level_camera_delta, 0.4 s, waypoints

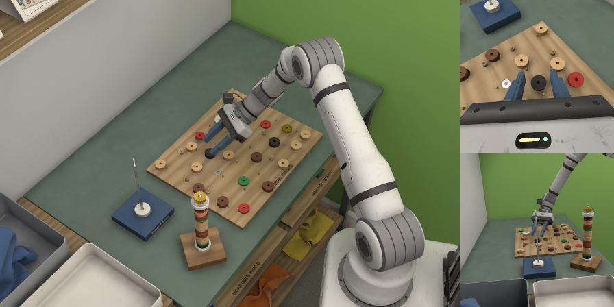R -52 1318 1173, -71 64 -30, -40 -1 92, 43. Base. Camera 2175, 0 76 65, 100 0 0

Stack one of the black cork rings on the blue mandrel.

R500527501
